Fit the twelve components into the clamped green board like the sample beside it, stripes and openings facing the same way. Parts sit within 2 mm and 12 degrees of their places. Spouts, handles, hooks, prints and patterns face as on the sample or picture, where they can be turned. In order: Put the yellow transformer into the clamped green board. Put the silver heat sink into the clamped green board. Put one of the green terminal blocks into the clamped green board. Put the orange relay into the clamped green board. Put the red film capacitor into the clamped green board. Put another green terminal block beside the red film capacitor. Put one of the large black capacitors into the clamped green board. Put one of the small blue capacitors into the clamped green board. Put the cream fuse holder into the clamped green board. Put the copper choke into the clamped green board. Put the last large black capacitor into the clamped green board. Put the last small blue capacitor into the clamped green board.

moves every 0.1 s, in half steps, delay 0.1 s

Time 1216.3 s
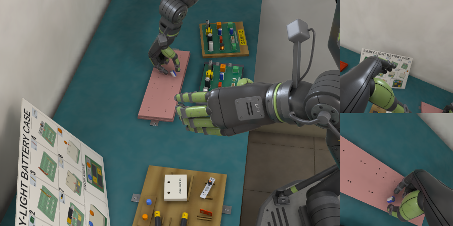C545 R487742546539592492412540525016t515525625i515568626m507544574r490540566l478539559e548659587 L512636404472555579594500534096t515512623i521394624m504394625r487393622l472396602e588673355

R502502499499500496500i500494500
R504502499498500493500t500505500i501493500
R504502501498500491500t500505500i501494500
R502502500498500491500t500505500i501493500
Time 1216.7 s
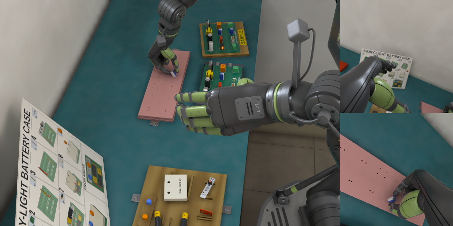C545 R487742546542590491413543525006t515531625i515561626m507544574r490540566l478539559e547660587 L512636404472555579594500534096t515512623i521394624m504394625r487393622l472396602e588673355

R502502500498500491500t500501499i500497499
Rt501509497i502490496m500500498r500500499l500500499
Rt502518493i503482492m500500497r500500497l501500497
Rt502523491i504477490m500500497
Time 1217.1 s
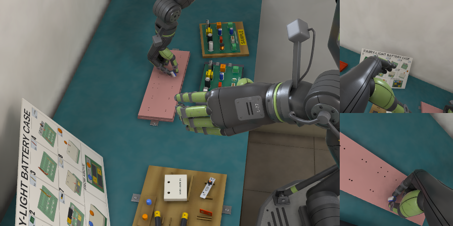C545 R487742546547588490415548524003t515533625i516558626m507544574r490540566l478539559e546661585 L512636404472555579594500534096t515512623i521394624m504394625r487393622l472396602e588673355

Rt503522491m500500497r500500497
Rm500500497r500500497l501501498
Rm500500497l501500498
Rt502521492m500500497r500500497l500500498
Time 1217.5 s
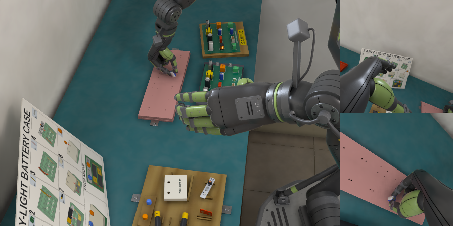C545 R488743546547588490416548524000t516535624i518557626m507544570r490540562l479539556e546661585 L512636404472555579594500534096t515512623i521394624m504394625r487393622l472396602e588673355

Rm500500497r500501497l500500498
hold
R500500498499500496500m500500497r500501497l500501498
R499500498498500493500
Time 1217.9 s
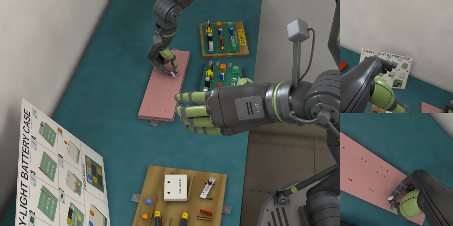C545 R487743546547588490416548524001t516535624i518557626m507544567r490541559l479540554e546661585 L512636404472555579594500534096t515512623i521394624m504394625r487393622l472396602e588673355

R496500499498500493500
R496500499498500493500t503522491m500501498r500501499l500501499
R496500499499500496500
hold
